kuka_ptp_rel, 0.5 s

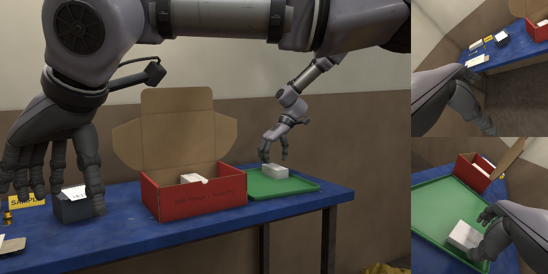R joints -30 44 71 109 -32 -90, 178 -510 72, 0 0 -100, 88 48 0, 63, tips 15 8 124, 24 85 125, 5 85 126, -14 86 122, -36 85 110. L joints 7 25 88 45 -63 -35, 500 380 233, 0 0 -100, -87 50 0, 96, tips 15 12 123, 26 -105 124, 5 -106 125, -16 -106 122, -40 -102 103. Torso joints 734. Base. Camera 277 741 367, 14 -98 -16, -99 -13 -3

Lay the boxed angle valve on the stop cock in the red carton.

R: PTP_REL {A1 9.52, A2 -5.06, A3 -15.16, A4 1.91, A5 -5.66, A6 -10.74}
R: GRIP(62.8)
